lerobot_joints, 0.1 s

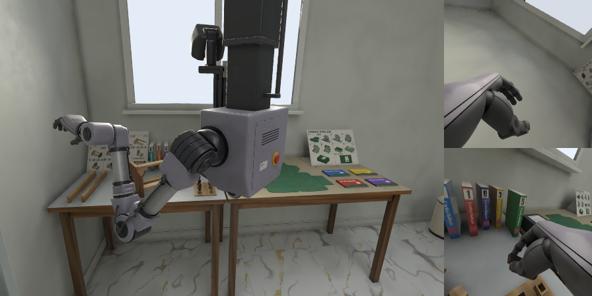R joints 18 3 88 -42 -82 95, 565 -411 871, 44 -12 -89, -2 -99 12, 4, tips 15 32 125, 21 56 126, 5 45 63, -12 43 55, -28 41 51. L joints 31 13 132 6 -74 0, 577 316 1223, 79 11 -61, -62 12 -78, 42, tips 15 -18 124, 23 -75 126, 5 -75 125, -13 -76 122, -34 -76 110. Torso joints 419. Base. Camera -391 680 1438, 56 -78 -28, -81 -59 2
{"right_j1.pos": 18.1, "right_j2.pos": 2.5, "right_j3.pos": 88.4, "right_j4.pos": -42.0, "right_j5.pos": -81.6, "right_j6.pos": 95.3, "right_grip.pos": 4, "right_thumb_x.pos": 14.6, "right_thumb_y.pos": 31.9, "right_thumb_z.pos": 124.7, "right_index_x.pos": 21.2, "right_index_y.pos": 56.5, "right_index_z.pos": 126.0, "right_middle_x.pos": 5.0, "right_middle_y.pos": 44.7, "right_middle_z.pos": 62.5, "right_ring_x.pos": -11.8, "right_ring_y.pos": 43.2, "right_ring_z.pos": 55.4, "right_little_x.pos": -27.9, "right_little_y.pos": 40.7, "right_little_z.pos": 50.6, "left_j1.pos": 31.1, "left_j2.pos": 12.9, "left_j3.pos": 131.9, "left_j4.pos": 6.0, "left_j5.pos": -73.6, "left_j6.pos": 0.1, "left_grip.pos": 44, "left_thumb_x.pos": 15.0, "left_thumb_y.pos": -18.1, "left_thumb_z.pos": 124.4, "left_index_x.pos": 23.0, "left_index_y.pos": -75.2, "left_index_z.pos": 125.7, "left_middle_x.pos": 5.0, "left_middle_y.pos": -75.2, "left_middle_z.pos": 125.2, "left_ring_x.pos": -13.3, "left_ring_y.pos": -75.6, "left_ring_z.pos": 121.7, "left_little_x.pos": -34.1, "left_little_y.pos": -76.1, "left_little_z.pos": 109.8, "t1.pos": 419.0, "forward.pos": 0.0, "left.pos": 0.0, "turn_left.pos": 0.0}

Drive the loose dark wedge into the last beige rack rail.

{"right_j1.pos": 18.3, "right_j2.pos": 1.4, "right_j3.pos": 86.5, "right_j4.pos": -46.5, "right_j5.pos": -85.0, "right_j6.pos": 110.0, "right_grip.pos": 0, "right_thumb_x.pos": 19.9, "right_thumb_y.pos": 51.1, "right_thumb_z.pos": 118.5, "right_index_x.pos": 20.2, "right_index_y.pos": 37.1, "right_index_z.pos": 117.8, "right_middle_x.pos": 5.0, "right_middle_y.pos": 44.7, "right_middle_z.pos": 62.4, "right_ring_x.pos": -11.7, "right_ring_y.pos": 43.3, "right_ring_z.pos": 55.5, "right_little_x.pos": -27.7, "right_little_y.pos": 40.8, "right_little_z.pos": 50.4, "left_j1.pos": 31.1, "left_j2.pos": 13.0, "left_j3.pos": 131.9, "left_j4.pos": 6.0, "left_j5.pos": -73.6, "left_j6.pos": 0.1, "left_grip.pos": 44, "left_thumb_x.pos": 15.0, "left_thumb_y.pos": -18.2, "left_thumb_z.pos": 124.4, "left_index_x.pos": 22.8, "left_index_y.pos": -74.6, "left_index_z.pos": 125.9, "left_middle_x.pos": 5.0, "left_middle_y.pos": -75.0, "left_middle_z.pos": 125.3, "left_ring_x.pos": -13.4, "left_ring_y.pos": -75.0, "left_ring_z.pos": 121.7, "left_little_x.pos": -34.0, "left_little_y.pos": -76.3, "left_little_z.pos": 109.8, "t1.pos": 419.0, "forward.pos": 0.0, "left.pos": 0.0, "turn_left.pos": 0.0}
